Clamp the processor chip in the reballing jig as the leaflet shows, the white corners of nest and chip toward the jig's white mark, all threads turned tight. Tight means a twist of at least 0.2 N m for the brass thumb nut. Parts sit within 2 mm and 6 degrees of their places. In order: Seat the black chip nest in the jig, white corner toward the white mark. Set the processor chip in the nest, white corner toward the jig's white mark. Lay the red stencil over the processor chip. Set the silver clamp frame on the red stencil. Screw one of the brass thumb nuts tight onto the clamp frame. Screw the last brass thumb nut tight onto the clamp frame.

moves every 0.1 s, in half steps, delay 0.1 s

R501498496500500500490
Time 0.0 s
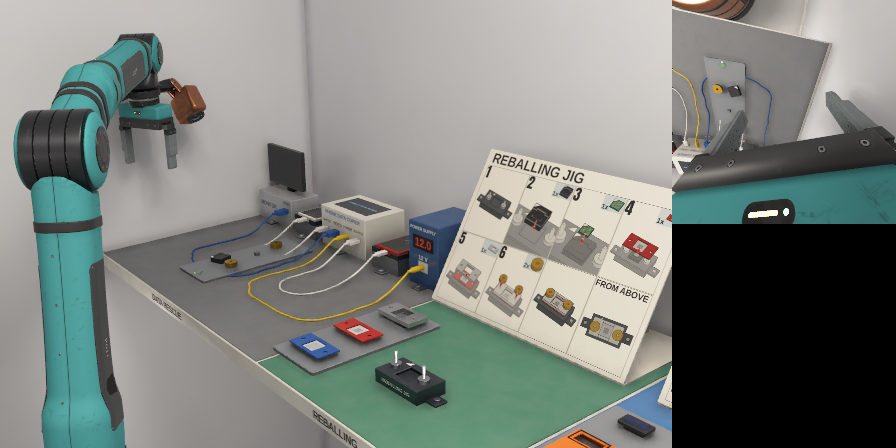C519 R395608681500600500414500551110

R512504492503500499500
R529514481508500497467
R555530463516502491500
R579550445525504486470
R596566434531504482500
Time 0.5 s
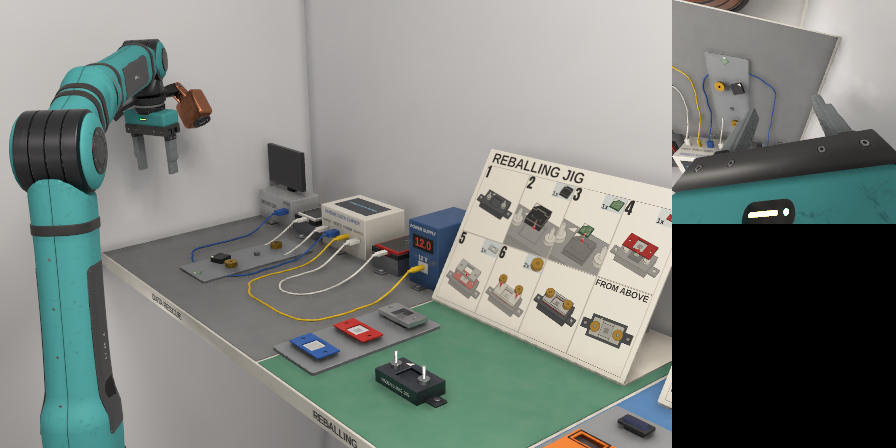C519 R400611679502600503414500551075

R604580431534504479488
R600590436535504477500
R594600440535504477500
R581604452532504478500
R565604465529504481500
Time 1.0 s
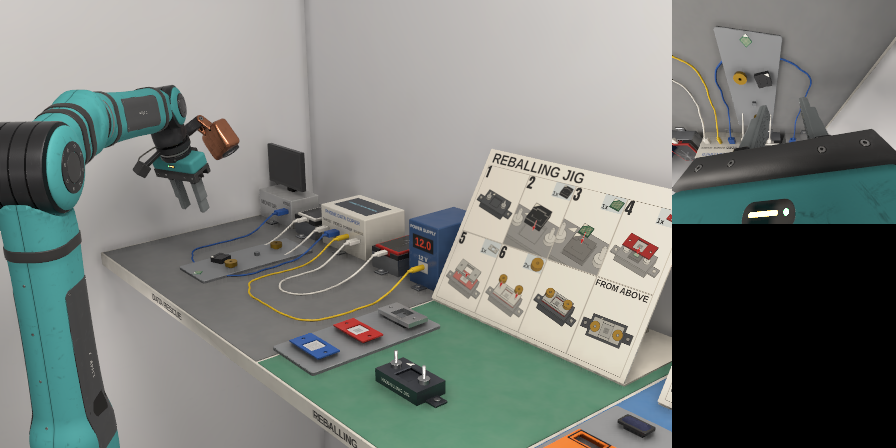C519 R420629666516595526416500554042

R544590481521504485500
R524570492514502491500
R511544498508500495500
hold
hold
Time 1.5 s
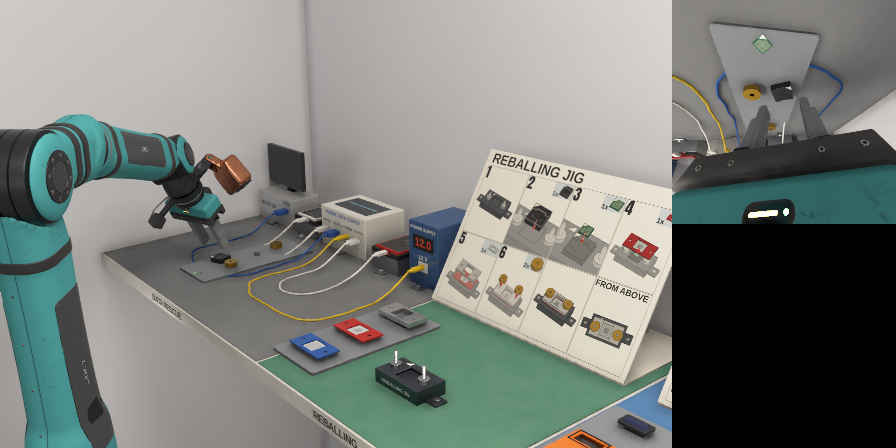C519 R430648662526588540417500555042

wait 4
R499496497
hold
hold
R501496498
hold
hold
R504506501501502498500
R508516507
R511528515500502500500
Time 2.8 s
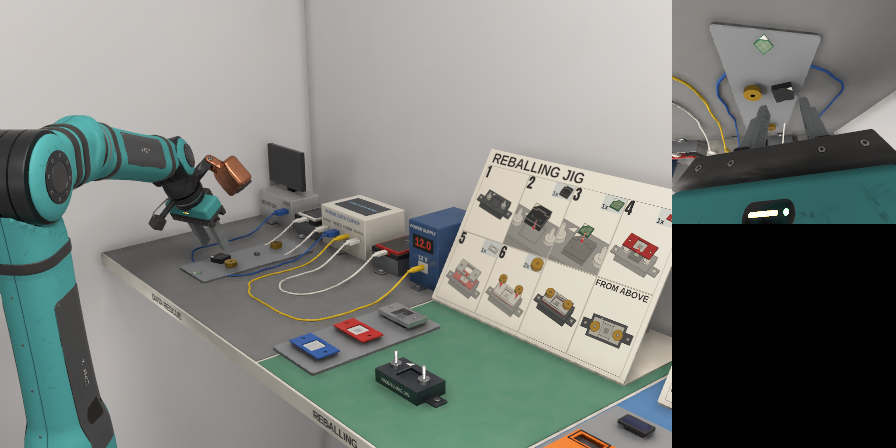C519 R430648662527588540417500556042

R512532518
R509530514
R507522509
R503510503
hold
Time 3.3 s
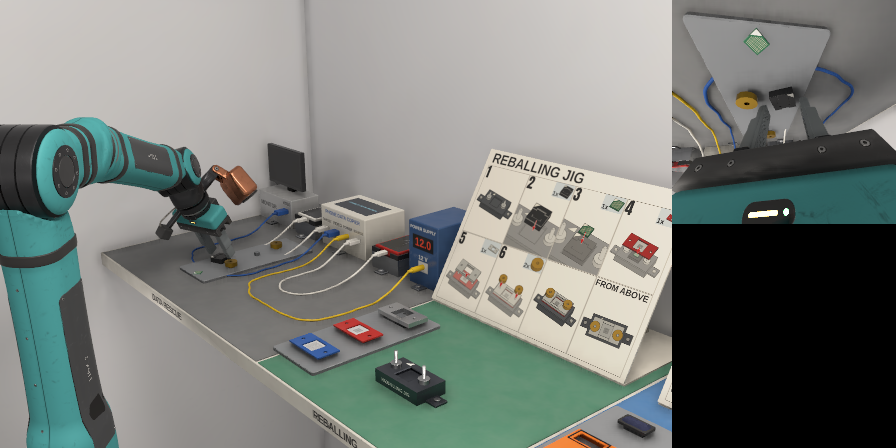C519 R432654665527588540417500556042

hold
R499498497500500500484
hold
hold
R500498500
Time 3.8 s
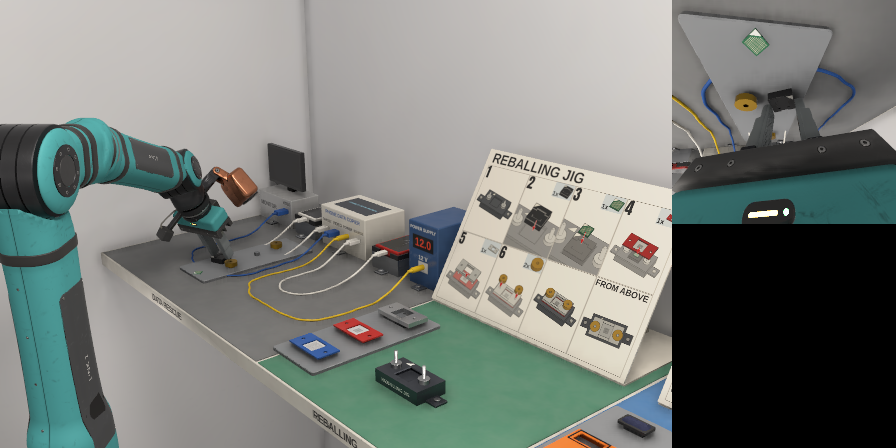C519 R432655665527588540417500556031

hold
R500498500500500500493
R501498498500500500504
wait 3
R499498497
hold
hold
R499486497
R501470496500502500500
R504442491500510500500
R512418481500520500500
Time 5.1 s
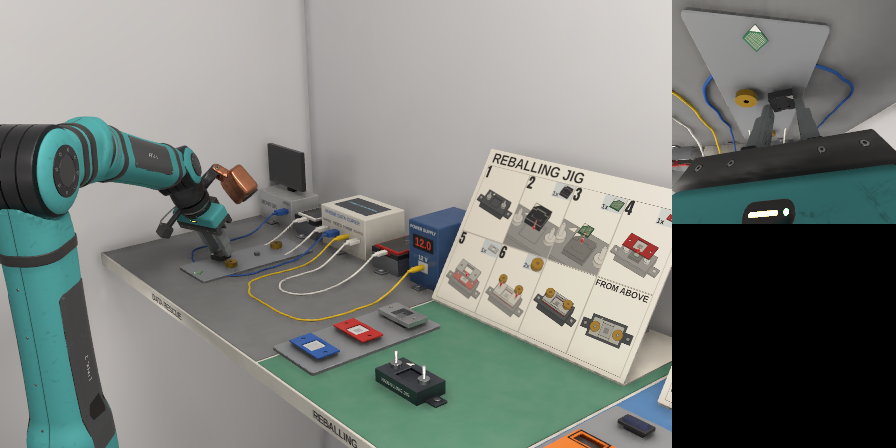C519 R432653665527588540418500557030

R526396456500532500500
R544384431501542498500
R559390403500548500500
R572404386500550500500
R579422374500550500500
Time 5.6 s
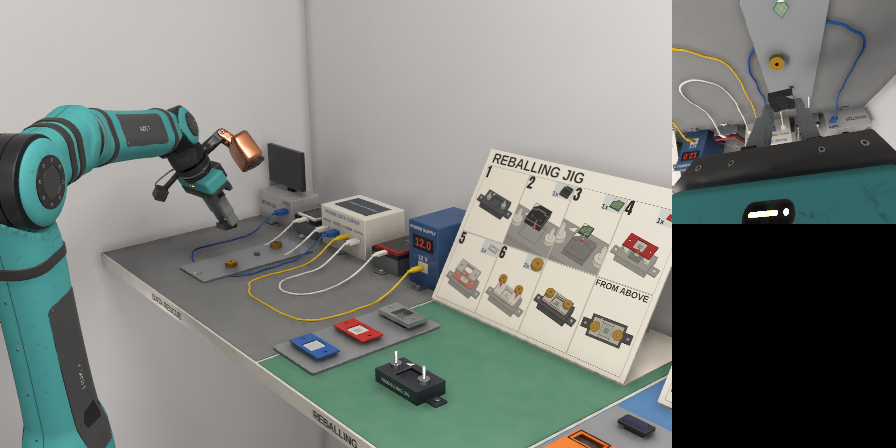C519 R440631653536588531436499577030

R584436367499548497500
R585448363499546497500
R588458362498546499500
R588466360498546499500
R589472359498546499500
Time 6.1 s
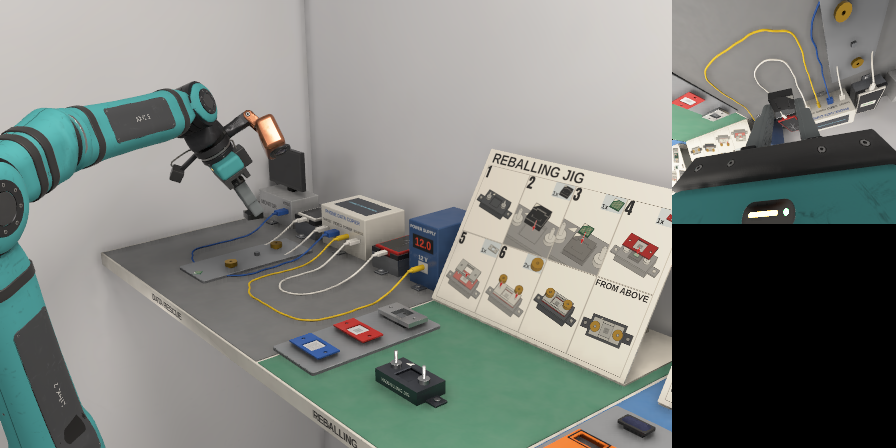C519 R456619628544588519462499593030

R590478357498546499500
R588484356498546499500
R590490357498546499500
R590496357498544499500
R590502357498544499500
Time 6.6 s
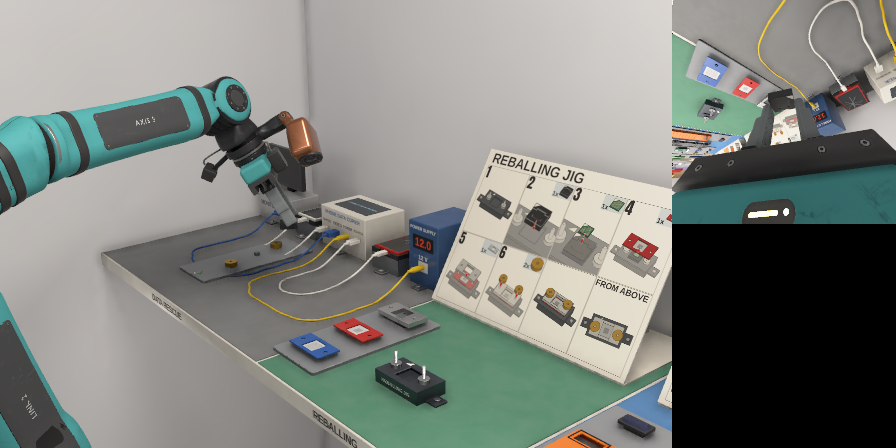C519 R477615595547588502499499600030

R590508357499544497500
R587514358497546497500
R589520359496546499500
R588528360498546499500
R588536360498546499500
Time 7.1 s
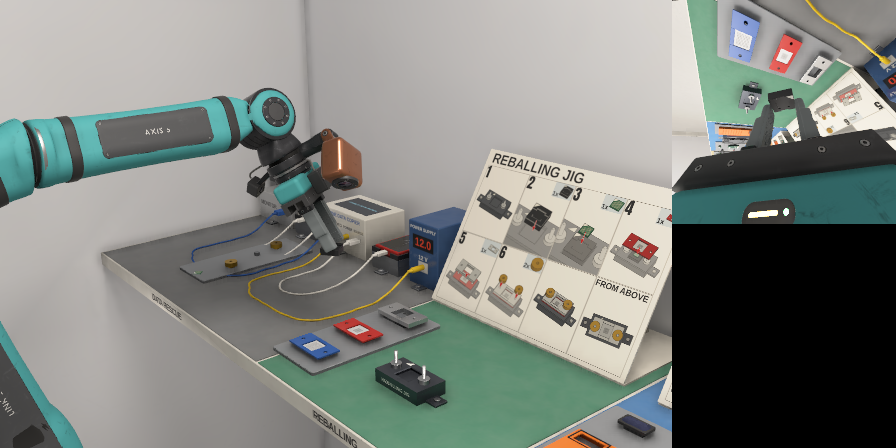C519 R496617565545588486531499595030

R585546363498548499500
R582556366498548499500
R579570374498548499500
R571586382498548499500
R559600403498546499500
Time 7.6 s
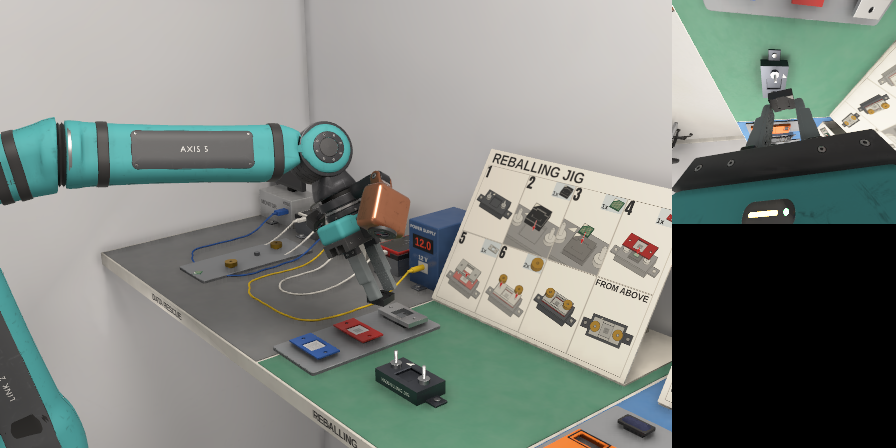C519 R514628537538588472562499579030

R546606426498542499500
R526594454498534499500
R514574475498524499500
R502544490
hold
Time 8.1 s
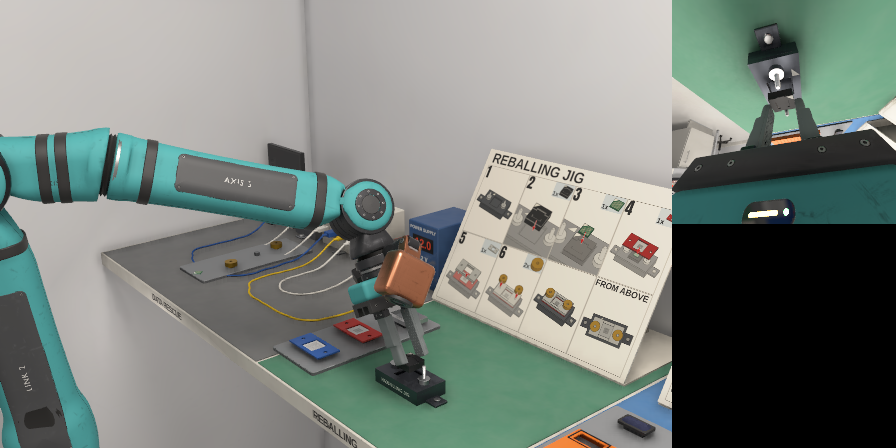C519 R522647525529588462580499560030

hold
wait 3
R500500500
R499502502
R499504504
R499508504
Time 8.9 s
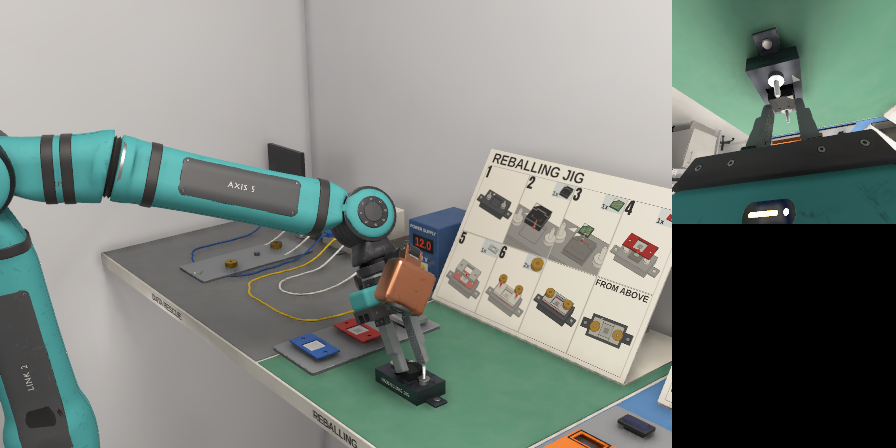C519 R522650525529588462581499559030

R497510501
R498512499
hold
R499506497
hold
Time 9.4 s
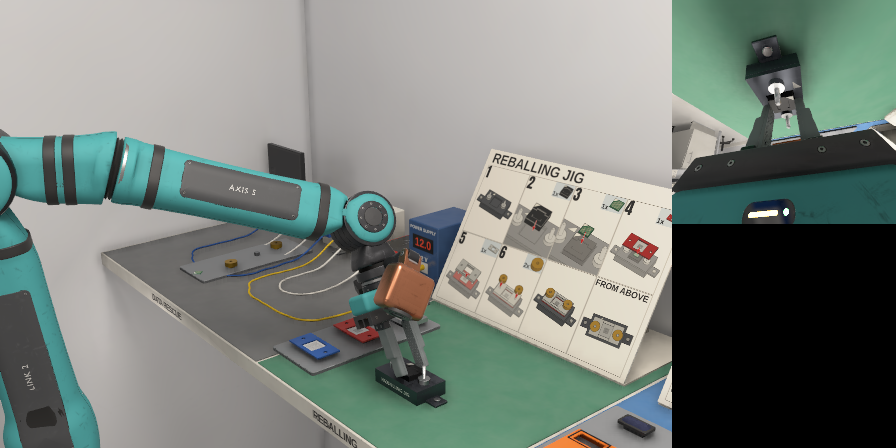C519 R522652525529588462581499559030

hold
R498498499
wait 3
R498498499500500500510
R498498499500500500507
hold
hold
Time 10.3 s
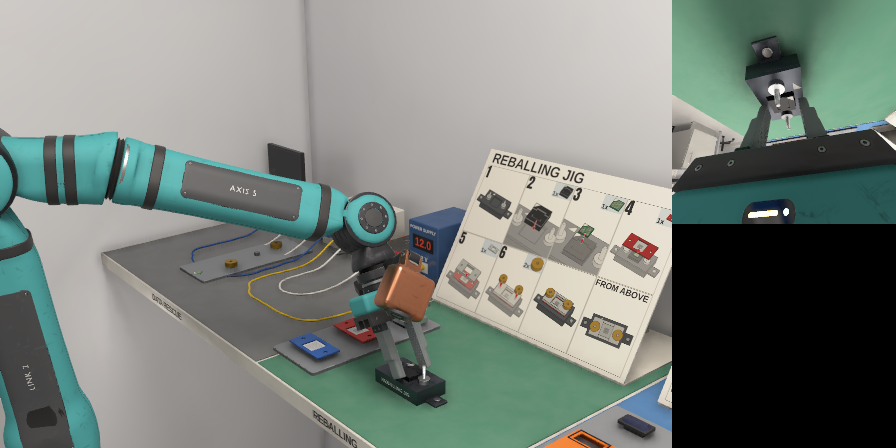C519 R522652525528588462581500559040

R498492499
R499480497
R496466500500496500500
R487450510503480503500
R471440532507462505500
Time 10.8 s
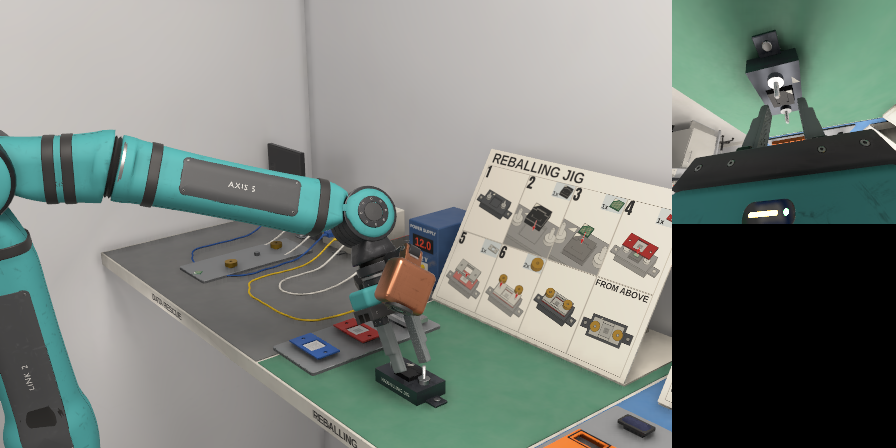C519 R522649525529588462580500560037

R445436564510442508500
R420438596509432510500
R401450618508428512500
R393462628508430514497
R389474631508432514497
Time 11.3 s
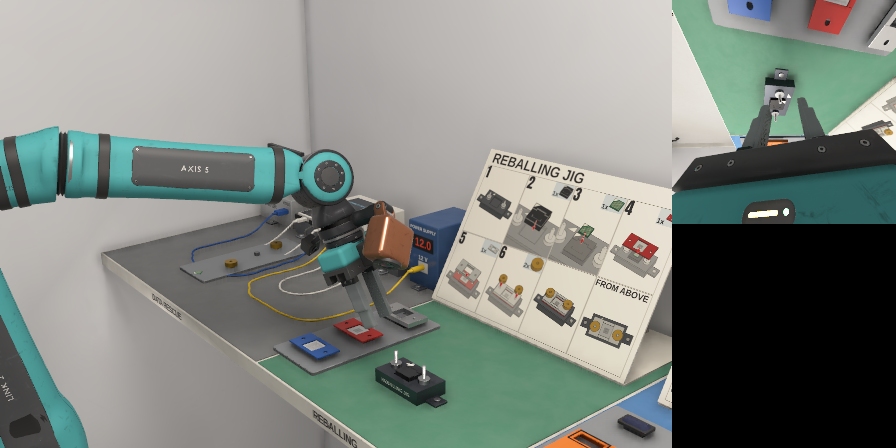C519 R508637542535592481547500588037

R391480632506436513500
R390484633505438515500
R390490633503440514500
R389494633502440516500
R389498633501440513500
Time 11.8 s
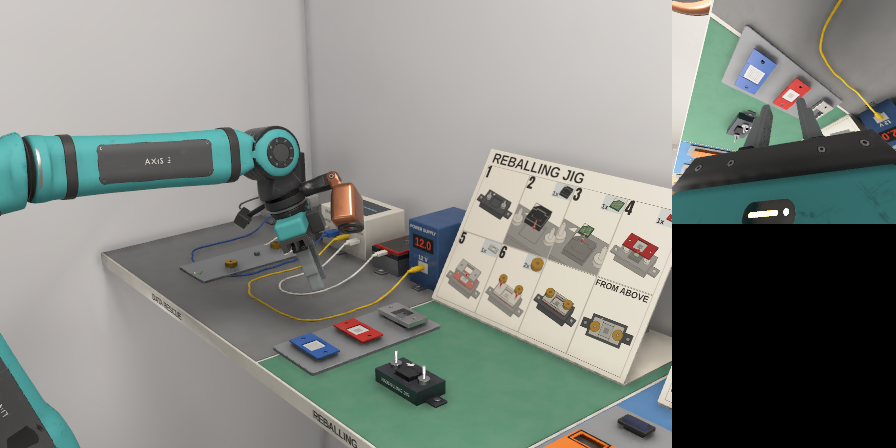C519 R485633571531595499502501600034

R389500633501442515500
R391504632499442514497
R391508632499442514500
R391510632497442514500
R389514631495440513500
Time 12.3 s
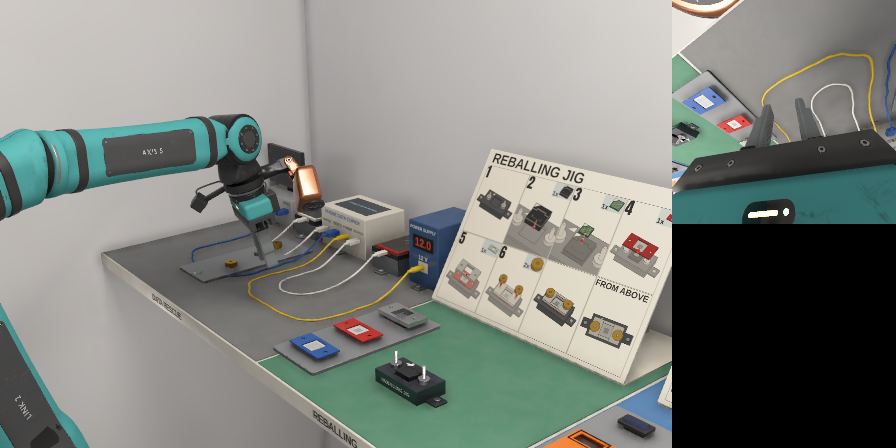C519 R464634596521597507463501593031

R391518632493440512500
R392522630493440512500
R394528630493438512500
R395536627491436512500
R399546622489434511500
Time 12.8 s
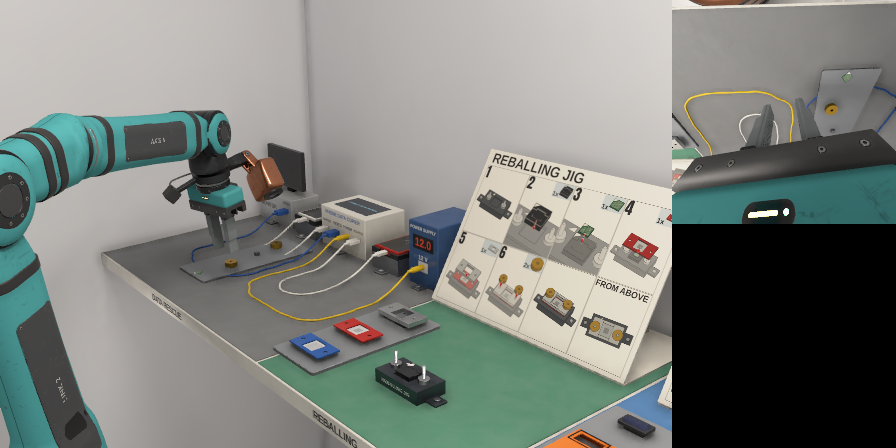C519 R439638627508599508423501564031

R409556606488432508500
R426560587488436508500
R450556556492448505500
R475546531494466504500
R491526512497482501500
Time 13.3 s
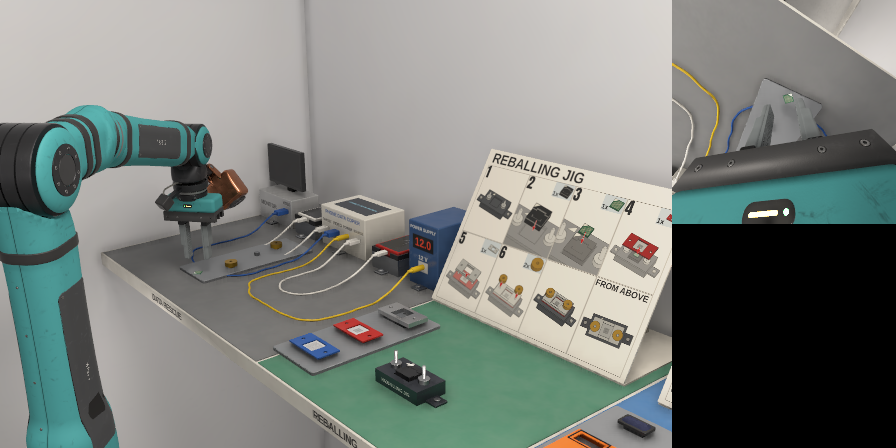C519 R422650647501600501403501523031

R497512503
hold
hold
R501498498
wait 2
R499504497
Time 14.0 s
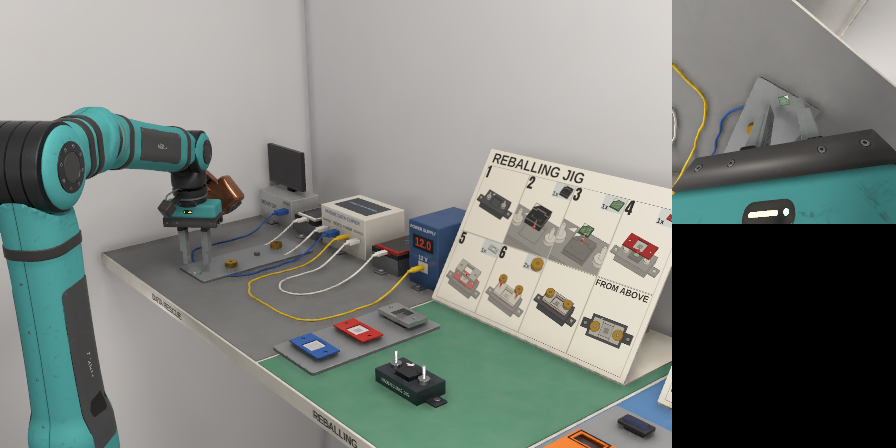C519 R422652648500600500402500518031

R499512497
R499520497
R501524498
R501520498
R501516498
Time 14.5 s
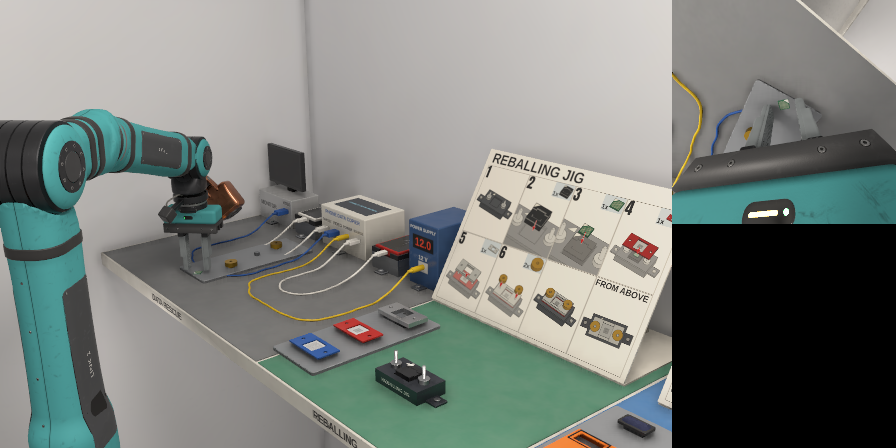C519 R422656648500600500402500518031

hold
hold
hold
R499498497500500500479
hold
hold
